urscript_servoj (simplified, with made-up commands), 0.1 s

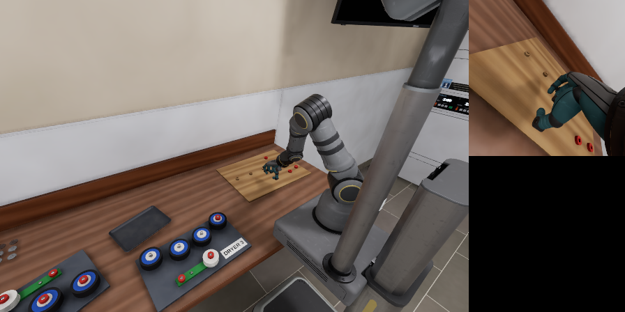R joints -44 30 -57 139 -58 -31 63, 428 -42 890, 0 1 -100, 100 1 0, 23, tips 13 15 91, 14 64 92, 6 36 62. Torso joints 585. Base. Camera -183 633 1540, 69 -51 -51, -58 -81 3
servoj([-0.7644, 0.5322, -0.9973, 2.4181, -1.0177, -0.5406, 1.1007])
rq_move(184)
set_thumb([0.013, 0.015, 0.091])
set_index([0.014, 0.064, 0.092])
set_middle([0.006, 0.036, 0.062])
set_torso([0.585])
set_base([0.000, 0.000, 0.0000])

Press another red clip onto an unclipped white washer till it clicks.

servoj([-0.5508, 0.6341, -0.9873, 2.3143, -1.1057, -0.6115, 1.1830])
rq_move(183)
set_middle([0.006, 0.037, 0.061])
